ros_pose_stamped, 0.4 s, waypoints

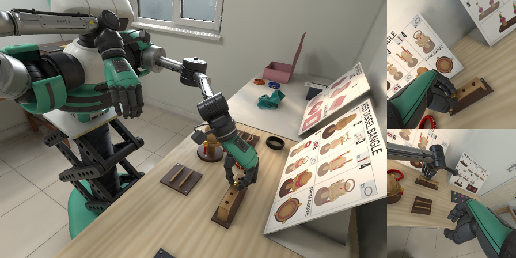R 373 -109 224, 0 0 -100, 91 -42 0, 23, tips 15 28 125, 21 66 125, 4 66 125, -13 67 122, -28 68 109. L 683 -52 72, 0 0 -100, -100 0 0, 9, tips 15 -34 124, 21 -57 126, 4 -57 126, -12 -58 122, -28 -58 110. Base. Camera 765 -470 503, -40 73 -55, 86 51 6
right_pose: {position: {x: 0.3734, y: -0.1087, z: 0.2236}, orientation: {x: 0.842, y: 0.539, z: 0.000, w: 0.001}}
right_gripper: {position: 0.0233}
right_thumb: {thumb_x: 0.0152, thumb_y: 0.0277, thumb_z: 0.1248}
right_index: {index_x: 0.0207, index_y: 0.0662, index_z: 0.1251}
right_middle: {middle_x: 0.0043, middle_y: 0.0657, middle_z: 0.1252}
right_ring: {ring_x: -0.0125, ring_y: 0.0666, ring_z: 0.1216}
right_little: {little_x: -0.0280, little_y: 0.0684, little_z: 0.1092}
left_pose: {position: {x: 0.6832, y: -0.0524, z: 0.0720}, orientation: {x: 0.706, y: -0.708, z: -0.001, w: 0.000}}
left_gripper: {position: 0.0087}
left_thumb: {thumb_x: 0.0150, thumb_y: -0.0335, thumb_z: 0.1243}
left_index: {index_x: 0.0211, index_y: -0.0573, index_z: 0.1257}
left_middle: {middle_x: 0.0040, middle_y: -0.0571, middle_z: 0.1256}
left_ring: {ring_x: -0.0125, ring_y: -0.0577, ring_z: 0.1217}
left_little: {little_x: -0.0279, little_y: -0.0582, little_z: 0.1095}
base: {forward: 0.0000, left: 0.0000, turn_left: 0.000}

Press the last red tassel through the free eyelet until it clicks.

right_gripper: {position: 0.0235}
right_thumb: {thumb_x: 0.0152, thumb_y: 0.0278, thumb_z: 0.1248}
right_index: {index_x: 0.0208, index_y: 0.0665, index_z: 0.1253}
right_middle: {middle_x: 0.0044, middle_y: 0.0658, middle_z: 0.1252}
right_ring: {ring_x: -0.0125, ring_y: 0.0667, ring_z: 0.1216}
right_little: {little_x: -0.0279, little_y: 0.0685, little_z: 0.1092}
left_pose: {position: {x: 0.6837, y: -0.0524, z: 0.0826}, orientation: {x: 0.706, y: -0.708, z: -0.001, w: 0.000}}
left_gripper: {position: 0.0000}
left_thumb: {thumb_x: 0.0159, thumb_y: -0.0435, thumb_z: 0.1217}
left_index: {index_x: 0.0208, index_y: -0.0515, index_z: 0.1237}
left_middle: {middle_x: 0.0039, middle_y: -0.0543, middle_z: 0.1245}
left_ring: {ring_x: -0.0125, ring_y: -0.0508, ring_z: 0.1217}
left_little: {little_x: -0.0279, little_y: -0.0531, little_z: 0.1095}
